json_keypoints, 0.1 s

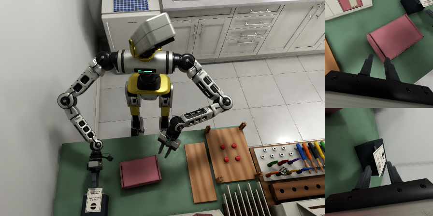R 651 -249 86, 96 8 -26, 26 2 97, 41. L 491 110 145, 51 -31 -80, -53 -85 0, 30. Base. Camera 833 101 1266, -49 0 -87, -3 100 1
{"right": {"points": [535.7, -257.9, 116.7, 643.4, -249.3, 56.4, 659.1, -248.0, 115.3]}, "left": {"points": [429.8, 147.1, 241.6, 477.4, 88.5, 144.9, 503.7, 131.1, 145.0]}, "base": [0.0, 0.0, 0.000]}

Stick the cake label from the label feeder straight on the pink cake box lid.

{"right": {"points": [549.3, -257.0, 114.0, 657.0, -248.5, 53.4, 672.7, -247.2, 112.3]}, "left": {"points": [429.5, 146.9, 241.5, 477.1, 88.3, 144.9, 503.4, 130.9, 145.0]}}
